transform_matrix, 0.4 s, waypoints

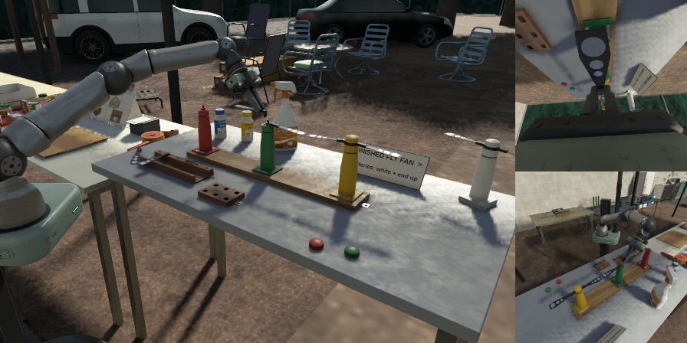R 696 330 231, 50 -40 -77, 63 78 0, 10. Base. Camera 684 -920 566, 1 91 -41, 100 -1 0
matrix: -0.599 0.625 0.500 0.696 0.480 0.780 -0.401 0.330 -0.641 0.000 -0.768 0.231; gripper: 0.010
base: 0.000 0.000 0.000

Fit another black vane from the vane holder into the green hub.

matrix: -0.624 0.621 0.474 0.696 0.538 0.781 -0.316 0.328 -0.566 0.058 -0.822 0.215; gripper: 0.007
